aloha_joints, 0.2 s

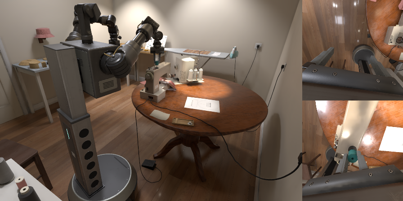R joints 119 -12 -130 53 -70 50 -71, 622 -25 1085, 0 0 -100, 70 -71 0, 26. L joints 140 42 -135 101 -75 32 140, 501 389 1113, 0 0 -100, 0 -100 0, 110. Torso joints 722. Base. Camera -447 -986 1448, 64 62 -45, 69 -72 0
[2.435, 0.727, -2.355, 1.771, -1.318, 0.567, 2.437, 1.00, 2.085, -0.212, -2.269, 0.919, -1.224, 0.876, -1.247, 0.24, 0.722, 0.000, 0.000, 0.000]

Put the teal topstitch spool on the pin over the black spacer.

[2.435, 0.727, -2.355, 1.771, -1.318, 0.567, 2.437, 1.00, 2.073, -0.207, -2.260, 0.928, -1.218, 0.856, -1.238, 0.19, 0.722, 0.000, 0.000, 0.000]
